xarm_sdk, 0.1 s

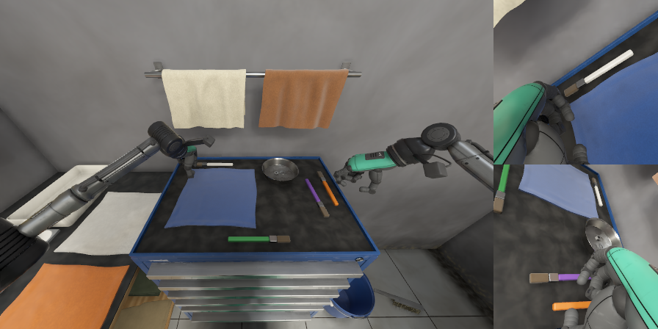R 451 -318 214, 0 0 -100, 48 87 -1, 20, tips 17 22 106, 17 70 108, 6 43 74, -10 40 66, -21 39 59. L 566 193 190, 0 0 -100, -100 -9 0, 20, tips 17 -21 106, 17 -69 107, 6 -44 74, -10 -40 66, -21 -39 59. Base. Head 0 36. Camera 100 0 579, 79 0 -61, 0 -100 0
right.set_servo_cartesian([450.6, -318.0, 214.5, -179.7, -0.1, 151.0])
right.set_gripper_position(176)
right.move_thumb(16.6, 21.7, 106.4)
right.move_index(17.1, 70.0, 107.6)
right.move_middle(6.1, 43.4, 74.5)
right.move_ring(-9.8, 39.6, 66.1)
right.move_little(-21.3, 39.4, 59.4)
left.set_servo_cartesian([566.0, 192.9, 189.9, 179.8, -0.1, -84.8])
left.set_gripper_position(177)
left.move_thumb(16.6, -21.3, 105.8)
left.move_index(17.1, -68.9, 107.1)
left.move_middle(6.0, -43.8, 74.0)
left.move_ring(-9.7, -40.3, 65.7)
left.move_little(-21.2, -38.9, 59.2)
base.move(0.0, 0.0, 0.0)
head.move(-0.1, 36.1)

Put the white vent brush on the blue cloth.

right.set_servo_cartesian([466.0, -299.7, 204.6, -179.7, -0.1, 159.7])
right.set_gripper_position(166)
right.move_thumb(16.8, 23.5, 106.5)
right.move_index(17.1, 70.4, 107.8)
right.move_middle(6.1, 43.4, 74.7)
right.move_ring(-10.1, 40.1, 65.8)
right.move_little(-20.8, 38.8, 60.1)
left.set_servo_cartesian([591.2, 184.4, 182.1, 180.3, -0.2, -86.3])
left.set_gripper_position(174)
left.move_thumb(16.8, -22.9, 106.2)
left.move_index(16.3, -70.2, 107.5)
left.move_middle(6.0, -44.3, 74.3)
left.move_ring(-9.7, -40.2, 66.3)
left.move_little(-21.4, -39.2, 59.3)
base.move(-0.1, 0.0, 0.0)
head.move(-0.2, 36.0)
